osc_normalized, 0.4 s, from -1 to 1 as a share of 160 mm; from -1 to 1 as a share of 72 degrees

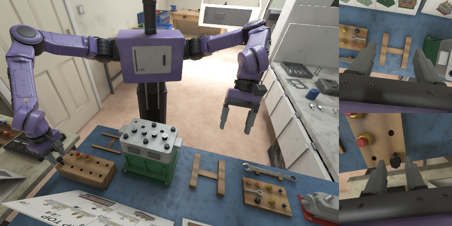R 495 -425 132, 0 0 -100, 91 -41 0, 34. L 608 234 339, 42 -19 -89, -41 -91 0, 68. Base. Camera 928 -45 701, -75 14 -65, 15 99 3

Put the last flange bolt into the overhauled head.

[0.002, 0.000, -0.041, 0.000, 0.000, 0.000, 0.27, 0.000, 0.000, 0.000, 0.000, 0.000, 0.000, -0.44, 0.000, 0.000, 0.000]
